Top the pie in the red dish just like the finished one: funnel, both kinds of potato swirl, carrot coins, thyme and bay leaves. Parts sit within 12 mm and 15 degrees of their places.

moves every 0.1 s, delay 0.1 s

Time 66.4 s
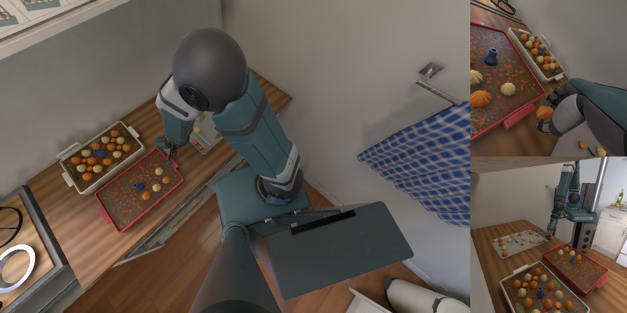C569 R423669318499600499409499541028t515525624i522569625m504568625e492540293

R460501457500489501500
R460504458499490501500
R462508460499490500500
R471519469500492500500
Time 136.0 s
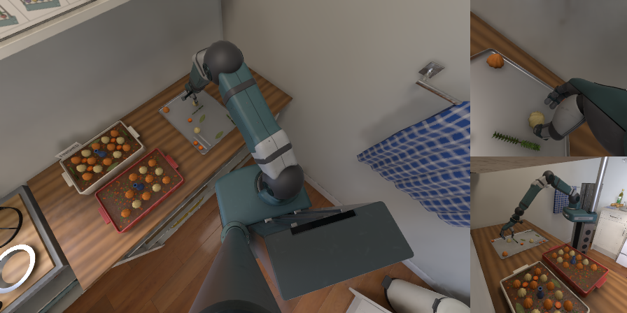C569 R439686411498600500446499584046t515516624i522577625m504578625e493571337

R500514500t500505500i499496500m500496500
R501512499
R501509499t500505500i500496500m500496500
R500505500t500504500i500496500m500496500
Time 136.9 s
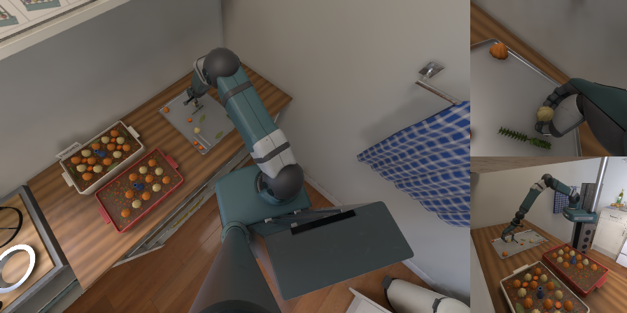C569 R439693411498600500446499584032t515523625i521569625m504570625e492576339

R500494500t501512497i500494499m500497499
R500486501t502516496i500490498m501495499
R500480500t501509498i500494499m501496499
R501478500t501510498i499492498m500495498
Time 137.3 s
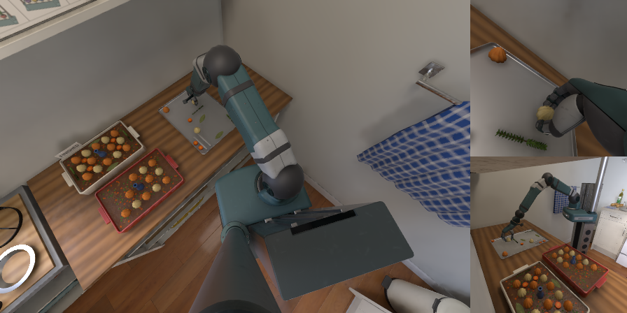C569 R439689411498600500446499584030t515525624i522569625m504570625e492574338

R500481500
R500485500m500495499
R500493500
hold
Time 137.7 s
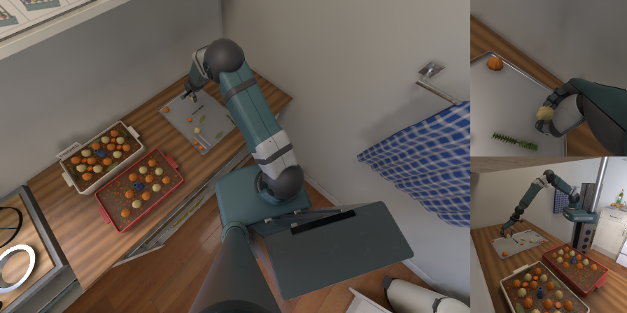C569 R439682411498600500446498584030t515525624i521569625m504570625e494569336

R500500500
hold
hold
R500489500
R499477498
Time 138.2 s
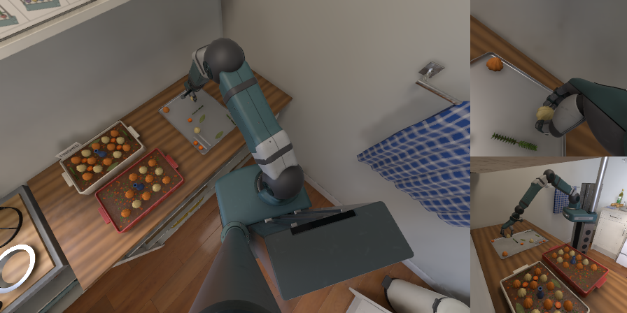C569 R439682411498600500446499584030t515524624i521569625m504570625e494569336

R494470486500498500500
R487471472500495500500
R480482461500493500500
R477493454500492500500t500512497m500495498
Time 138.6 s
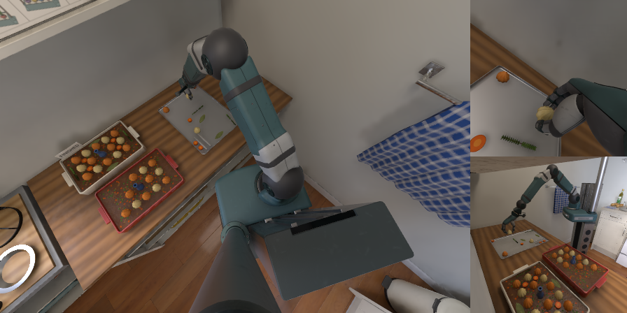C569 R435670403498600501442498582030t515524624i521569625m504570625e495560330

R476499451499491500500t500511498
R476500451499491500500t500512497
R475500450499491500500t500511498
R475500450500490500500i500493499
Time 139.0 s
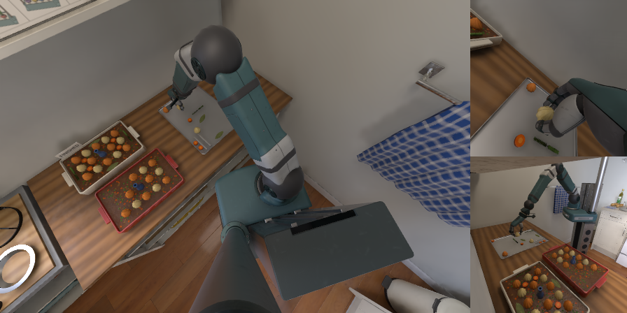C569 R425669383498600500432498574030t515524624i521569625m504569625e492554321

R475500449500490500500
R475500449499490500500
R474500449499490500500t501513497i500493498
R474500449500489500500t502515497i500492498
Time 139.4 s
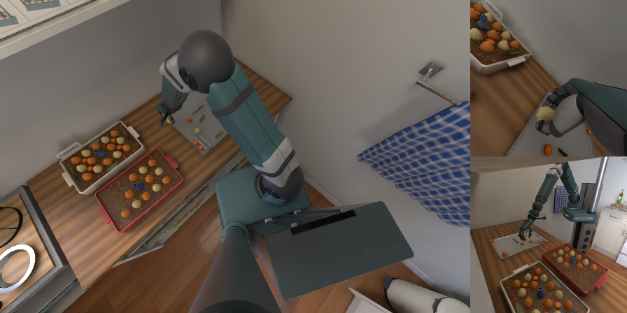C569 R415669362498600500422498563030t514524624i521568625m504569625e488551312

R475500449500489500500t502516496i500491497m501494498
R476499450499490500500
R476499449499490500500
R475500449500489500500i499491498
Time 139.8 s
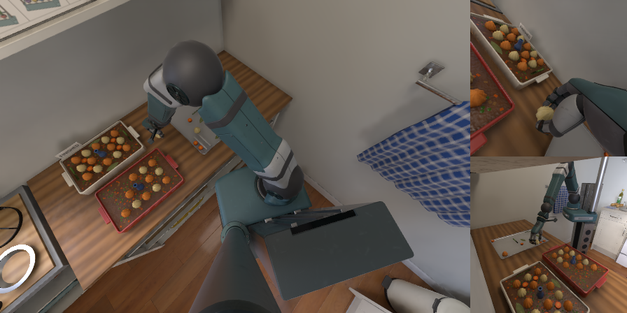C569 R405669340498600499413499550029t515524624i522568625m504569625e484550304

R475500449500489500500
R476500449499490500500
R476500449499490500500
R475500448500490501500
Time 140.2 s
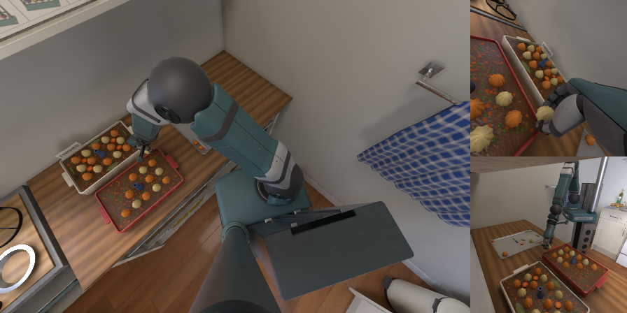C569 R395669319499600499406499535029t515525624i521568625m504569625e479550295

R475500448500490501500
R476500449500490500500
R476499449500490500500
R476499448500490500500
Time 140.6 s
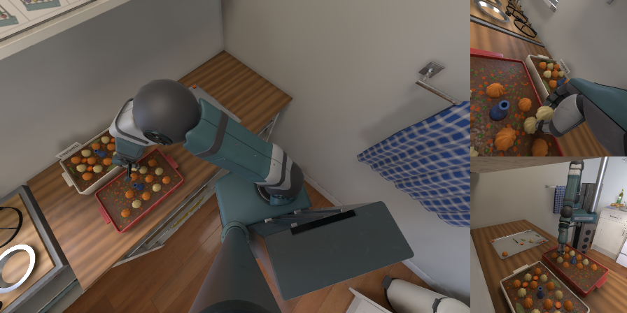C569 R385669298499600499402499520029t515525624i521568625m504569625e475553287

R476500448500491500500
R476500449500491501500
R477503450500491501500
R478507453500492501500
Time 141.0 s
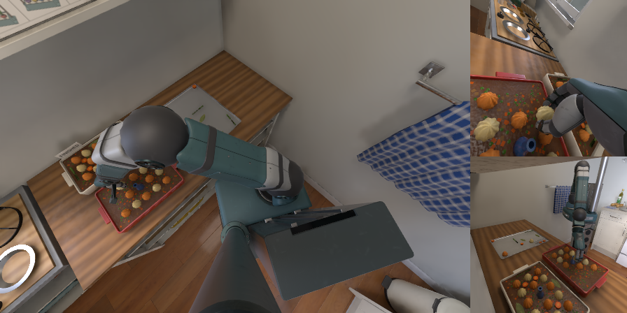C569 R374669277499600499400499506029t515525624i521568625m504569625e470557278

R483518464499494500500
R490528476499497500500
R496528488
R499523495500499501500
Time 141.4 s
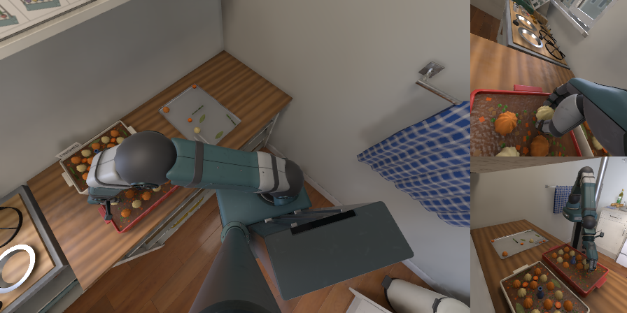C569 R368678264499600498400499499029t515525624i521568625m504569625e463565272

R500517498t502513497i499492498m500495499
R500513500t501508498i499495499m500497499
R500507500t500503500i500498500m500499500
Rt500499500i500501500m500501500
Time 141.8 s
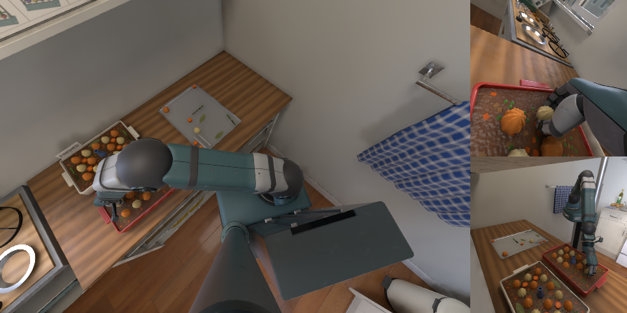C569 R368685263499600498400499498030t515524624i521569625m504569625e460571271

Rt500497500i500503500m500503500
Rt500497500i500504500m500504500
hold
Rt500498500m500501500
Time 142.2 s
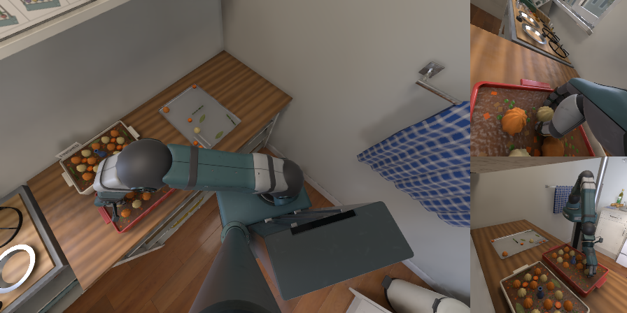C569 R368685263499600498400499498037t515521625i521572625m504573625e460571271

hold
hold
Ri500501500
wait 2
R501489500
R502476502
R507466509500501500500
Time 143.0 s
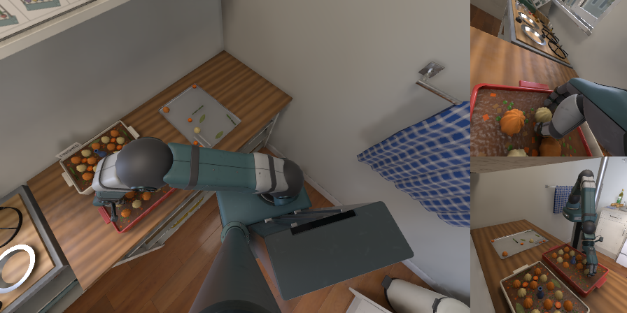C569 R368682263498600498400498498039t515519625i521574625m504574625e461570271

R514463517500502500500m500501500
R522473528501504500500
R530486538501505499500i500501500
R533496542501506499500
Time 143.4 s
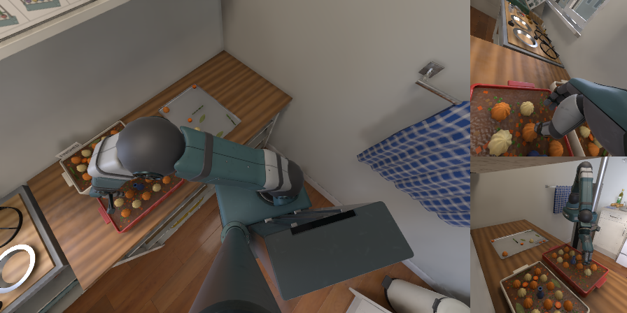C569 R375670272498600499400498502040t515519625i521574625m504574625e468558275

R534499544501507499500t500499500m500501500
R534500545501507500500
R534500545502507500500
R534501545502508499500
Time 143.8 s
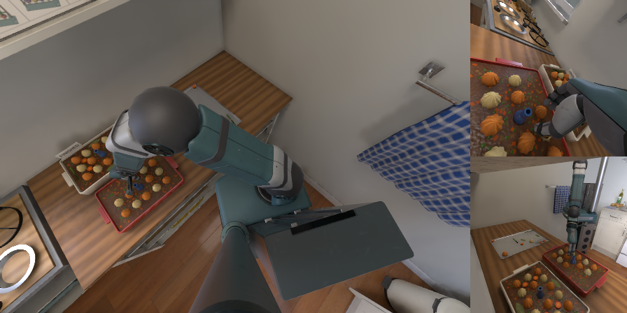C569 R390669290498600501401498513041t515519625i521575625m504575625e476551282

R534500545501508499500t500499500i500501500m500501500
R534500545501508499500
R534500545502509499500
R534500545501509499500
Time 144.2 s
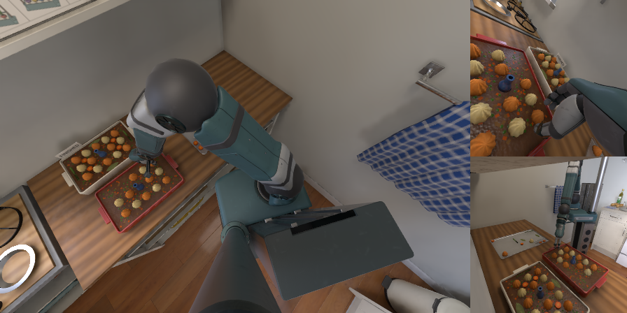C569 R404669309499600503403498525043t515518625i521576625m504576625e482546289

R534500545501509499500t501499500i500501500
R535500545502510499500
R535500546502510499500m500501500
R534500546501510499500t500499500
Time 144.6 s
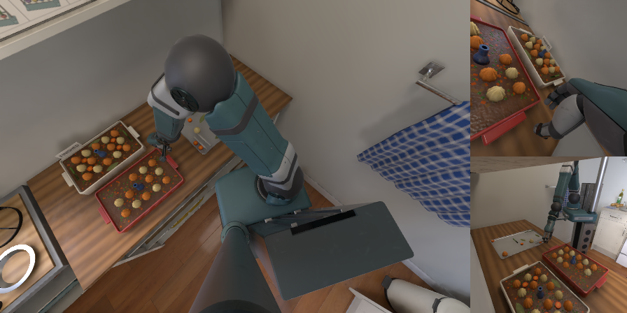C569 R418669327500600505408498538044t515518625i521576625m504576625e489543296

R534500546501511499500i500501500
R535500546502511499500
R535500545502510499500t500499500m500501500
R535502545502510499500
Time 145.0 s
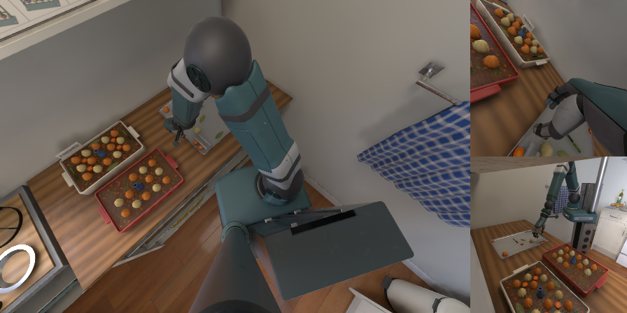C569 R432669346502600506415498552045t515517625i521577625m504577625e495542303

R533505543501510499500
R527513534501508499500
R519521524501505499500
R510522513
